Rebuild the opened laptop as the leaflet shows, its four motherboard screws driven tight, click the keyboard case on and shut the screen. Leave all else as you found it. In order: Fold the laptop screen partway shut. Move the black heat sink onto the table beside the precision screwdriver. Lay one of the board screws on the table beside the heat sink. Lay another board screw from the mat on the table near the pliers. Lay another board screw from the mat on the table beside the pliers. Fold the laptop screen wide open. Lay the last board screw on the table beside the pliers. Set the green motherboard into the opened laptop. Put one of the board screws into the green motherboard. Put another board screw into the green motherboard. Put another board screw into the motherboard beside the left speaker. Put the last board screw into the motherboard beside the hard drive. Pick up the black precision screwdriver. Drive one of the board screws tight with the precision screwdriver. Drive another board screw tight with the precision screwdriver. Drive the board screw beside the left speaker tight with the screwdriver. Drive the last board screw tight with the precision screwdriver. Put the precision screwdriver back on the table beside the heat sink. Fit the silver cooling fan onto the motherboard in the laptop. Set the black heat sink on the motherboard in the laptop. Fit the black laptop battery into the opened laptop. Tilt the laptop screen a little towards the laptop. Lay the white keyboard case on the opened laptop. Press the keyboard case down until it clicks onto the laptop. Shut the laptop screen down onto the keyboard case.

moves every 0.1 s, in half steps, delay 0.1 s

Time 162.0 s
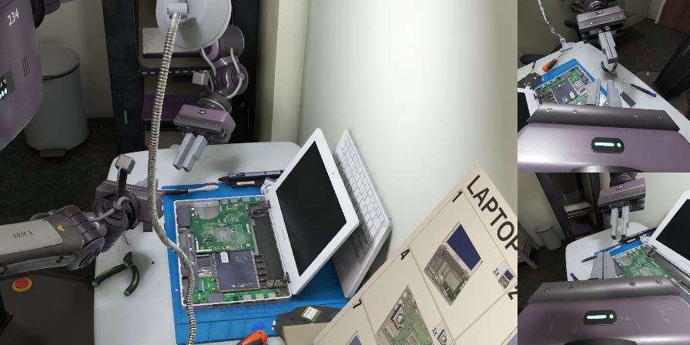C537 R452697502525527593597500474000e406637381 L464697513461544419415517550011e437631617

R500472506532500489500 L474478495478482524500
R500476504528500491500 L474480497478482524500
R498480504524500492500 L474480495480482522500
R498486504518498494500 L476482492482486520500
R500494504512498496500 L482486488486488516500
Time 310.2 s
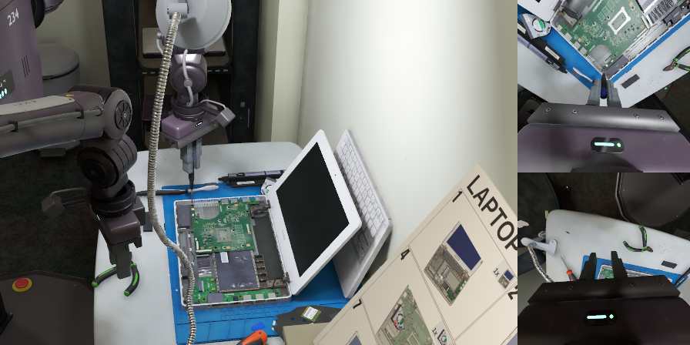C537 R445700446500600500454500589026e412602388 L469707525500600500437500422010e458612593

L498510502500508500500
L498510502500550500500
L498510502500594500500e502488492
L498510502500614500500e500480494
L498510502500618500500
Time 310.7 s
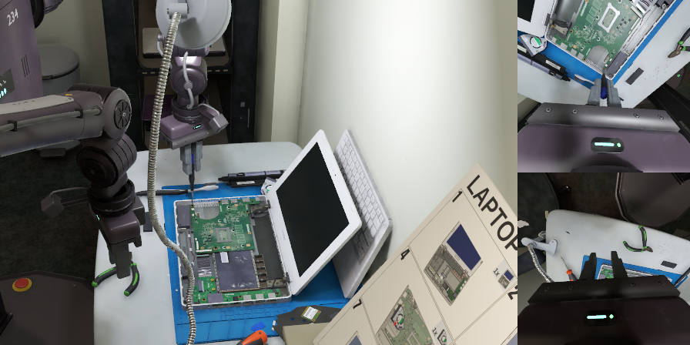C537 R445699446500600500454500589026e412602388 L469708525501600500409501458010e458610592

L498510502500618500500
L498510502500618500500
L498510502500618500500
L498510504500618500500
L498510504500618500500
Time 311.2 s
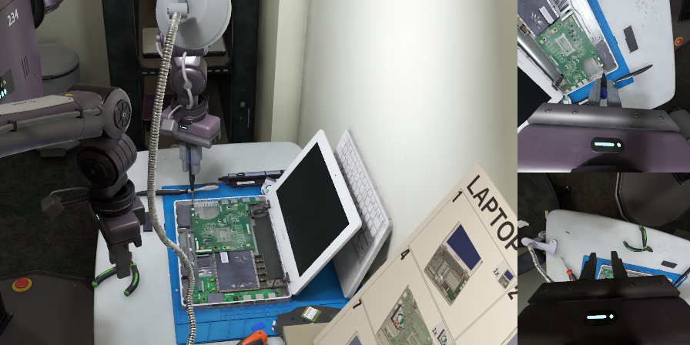C537 R445699446500600500454500589026e412602388 L468708525500600500416500554010e458608591

L498510504500618500500e500482490
L498510504500618500500e500478486
L498510504500618500500e500480488
L498510504500616498500e500490492
L500510504500618498500e502506496
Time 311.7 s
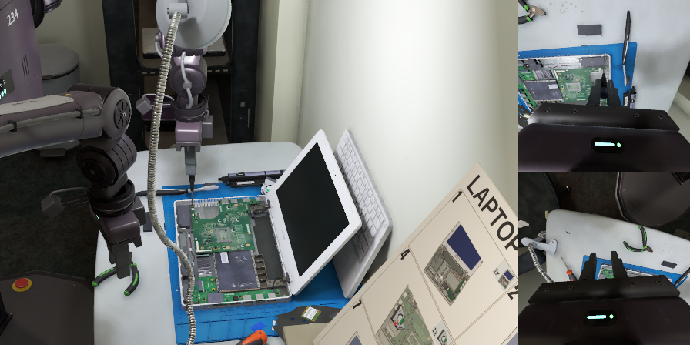C537 R445699446500600500454500589026e412602388 L468708525500600500511500599010e458603590

L500510504502618500500
L500510504500616500500e502504496
L500510504500618500500e502506498
L500510504500618498500
L500510504500618498500
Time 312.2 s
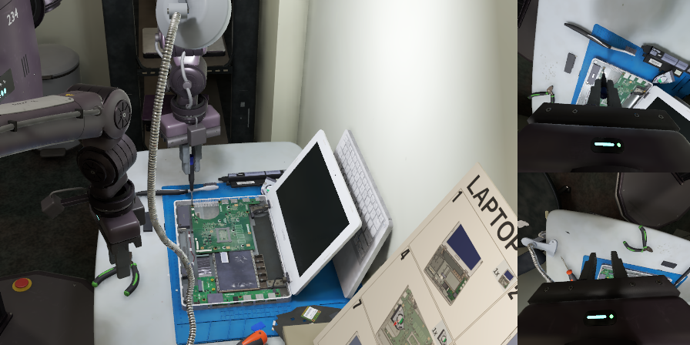C537 R445699446500600500454500589026e412602388 L468708525500600500594500535010e458604590

L500510502500618500500
L502510502502618500500e504510498
L500510502500610500500e502512502
L500510502500568500500e502502498
hold
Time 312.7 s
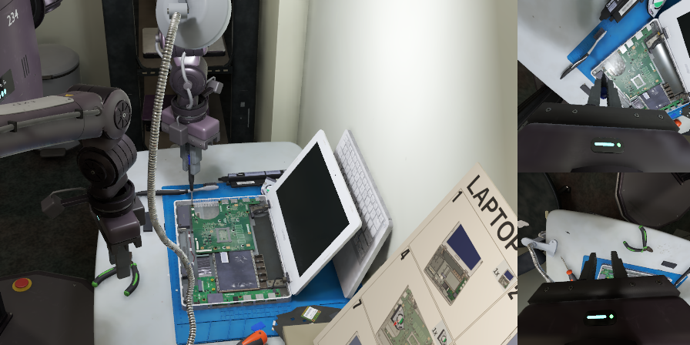C537 R445699446500600500454500589026e412602388 L469708525500600500574500433010e458603590

hold
hold
hold
L500502504
L500496504
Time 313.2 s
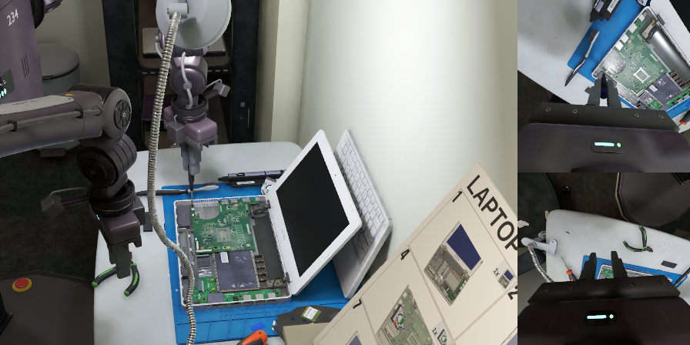C537 R445699446500600500454500589026e412602388 L469708525500600500567500426010e458603589

L500494502
L498494500498494500500
L498498502498452500500
L498500502500408500500
L498502502500388500500e502510502
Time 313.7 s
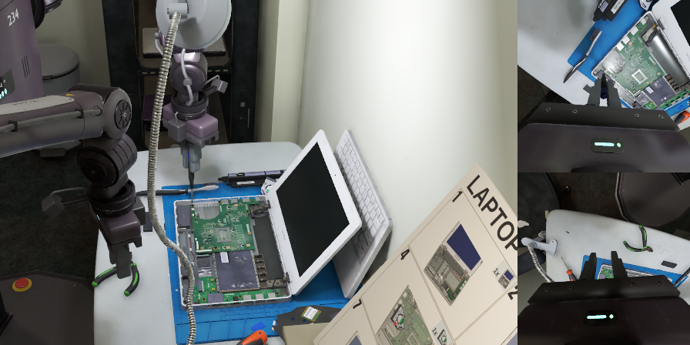C537 R445699446500600500454500589026e412602388 L469706525500600499578499438010e457604591

L500502502500384500500
L498502502498386500500
L498502502498386500500
L498502502500384500500e502506502
L500502500500384500500
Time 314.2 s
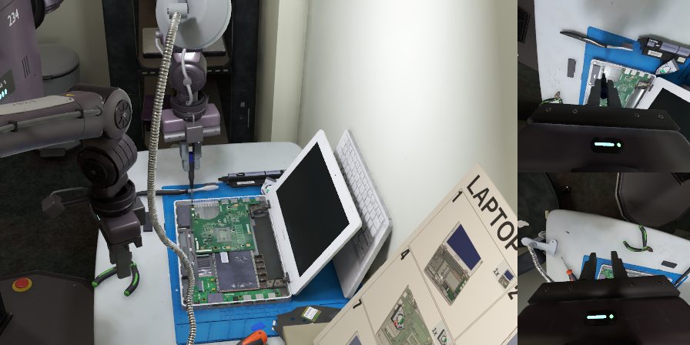C537 R445699446500600500454500589026e412602388 L468706525500600499591500540010e458609593

L500502500500386500500
L500504502500386500500
L498502502500384500500e502508500
L498502500498384500500e500496500
L500502500498384500500e500486496
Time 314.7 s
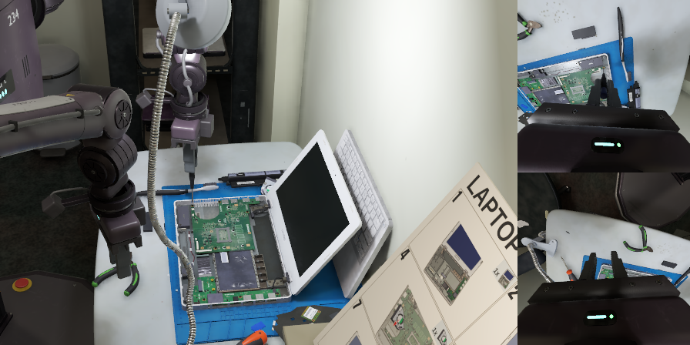C537 R445699446500600500454500589026e412602388 L468706525501600500504500600010e458612593

L500502502500384500500
L500502502500386500500
L500502502498386500500e500502498
L500502502498384500500e500484494
L500502502500384500500
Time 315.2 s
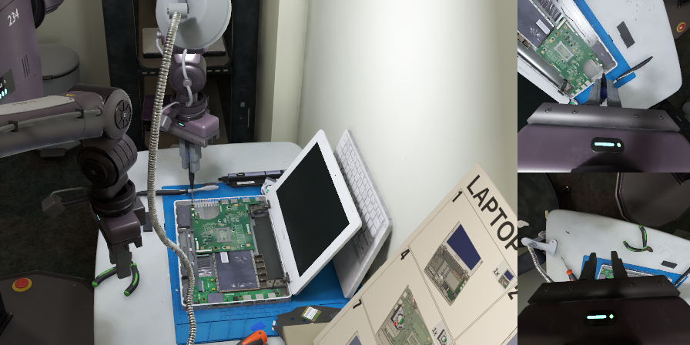C537 R445700446500600500454500589026e412602388 L468706525501600500412501548010e458612594

L500502502500386502500e502504498
L500502502498386502500e500504498
L500502502498384500500e500492494
L500502502500392500500
L498506502500434500500
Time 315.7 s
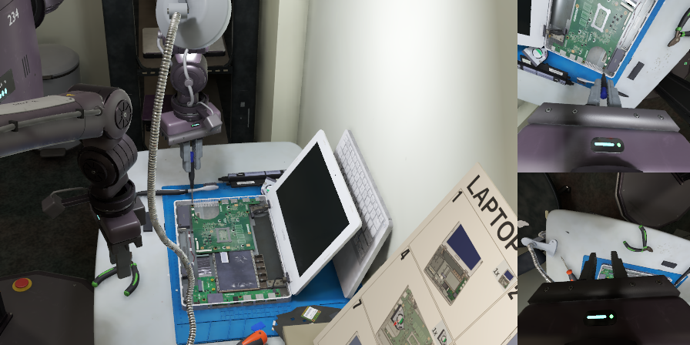C537 R446699446500600500454500589026e412602388 L469706525500600500418500443010e458611593

L498512502500478500500
L500514502
L500510502498508500500e500494496
L500510502498550500500e500488494
L498510500500594498500e502488492
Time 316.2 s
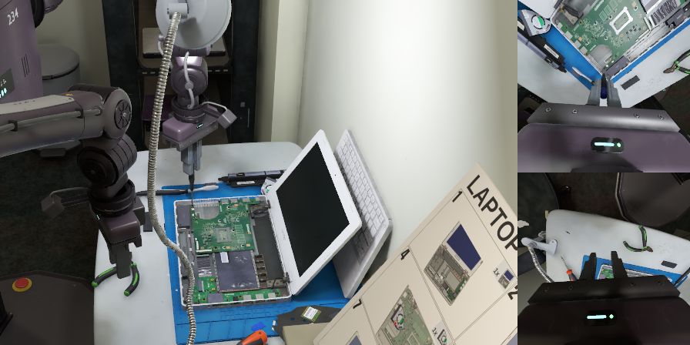C537 R445699446500600500454500589026e412602388 L469708525500600500436500423010e458612593

L498510500500612498500e502488490
L498510502500616500500e500484494
L498510502500618500500e500492498
L498510502500618500500
L498510502500618500500
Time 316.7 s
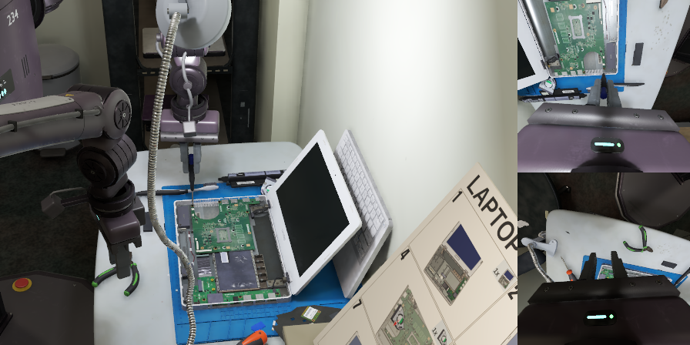C537 R445699446500600500454500589026e412602388 L468708525501600500401501512010e458609592

L498510502500618500500
L498510502500618500500e500482490
L498510504500618500500e500480486
L498510504500618500500e500484488
L498510504500618500500e500486488
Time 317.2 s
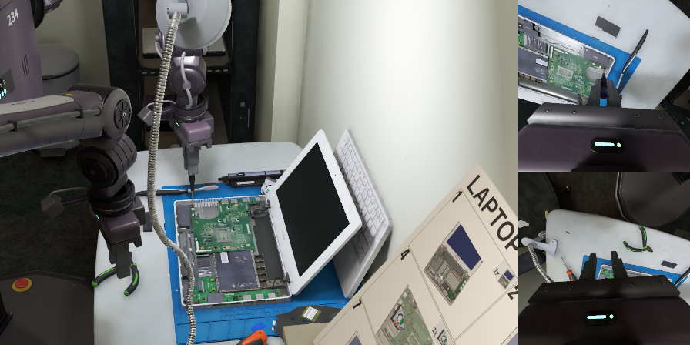C537 R445699446500600500454500589026e412602388 L468708525501600500467501594010e458605590

L498510504500618500500e500492492
L498510504502618500500e502502498
L500510504502618500500
L500510504500616500500e502504496
L500510504500616500500e502504500
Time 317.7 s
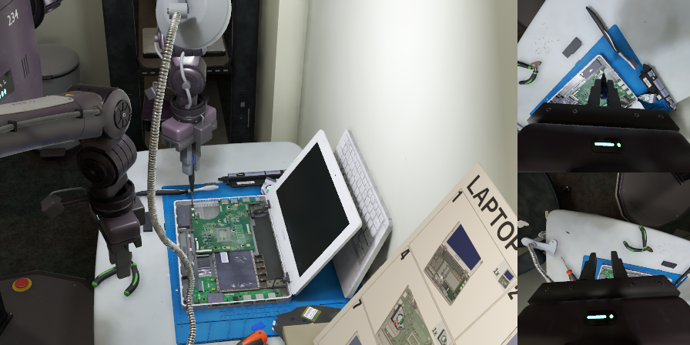C537 R445699446500600500454500589026e412602388 L468708525501600500570500571010e458603589

L500510504500618500500
L500508504500618500500
L500508504502618498500e502494492
L500510502502618498500e504510500
L500510502500610500500e502508500
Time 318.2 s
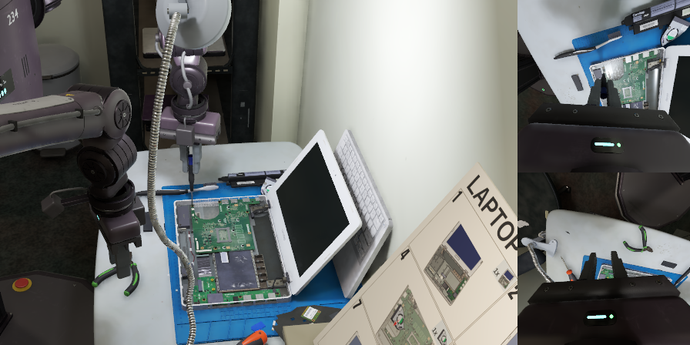C537 R445699446500600500454500589026e412602388 L468708525501600500595499470010e458602589

L500508504500568500500e500498498
L500508504500526500500
hold
hold
L498502502
